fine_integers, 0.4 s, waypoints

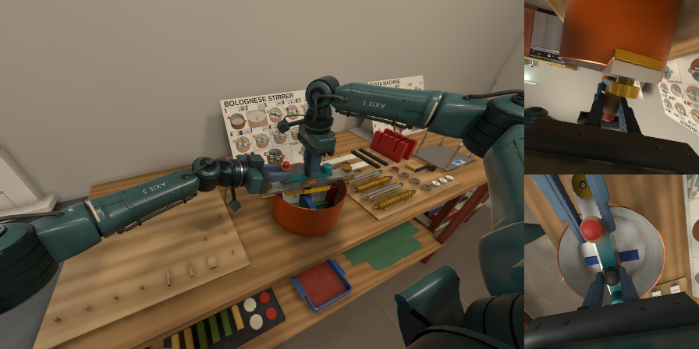R 479 -348 155, -1 0 -100, 99 -14 -1, 26. L 488 -269 164, 0 -97 -25, 100 -1 0, 24. Base. Head -24 36. Camera 109 -36 478, 74 -33 -59, -41 -91 0
47915,-34841,15452,-23692,-20592,120,2645,48770,-26919,16387,14007,13880,-10772,2435,0,0,0,-4190,6299

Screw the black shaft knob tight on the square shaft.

47920,-34839,15453,-24566,-19536,118,1748,48795,-26911,16387,14002,13881,-10768,1976,-6,1,-1,-4208,6299
